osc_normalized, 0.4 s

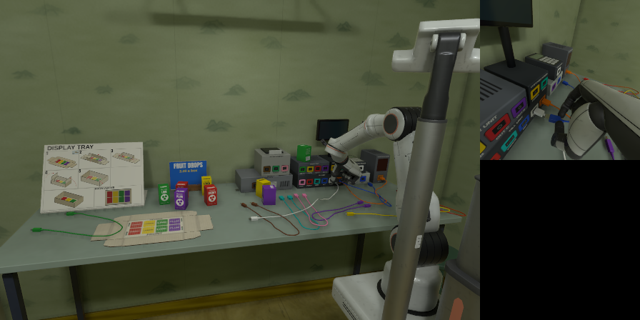R 711 -132 875, 42 4 -90, 12 -99 1, 1, tips 24 50 154, 26 81 157, 9 64 89, -15 61 79, -31 59 72. Base. Camera -563 670 1391, 94 -21 -27, -21 -98 1

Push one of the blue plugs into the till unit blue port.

[0.047, 0.198, -0.135, 0.013, -0.027, -0.238, 1.00, 0.000, 0.000, 0.000, 0.000, 0.000, 0.000, 0.000, 0.000, 0.000, 0.000, 0.000, 0.000, 0.000, 0.000, 0.000, 0.000, 0.000, 0.000]
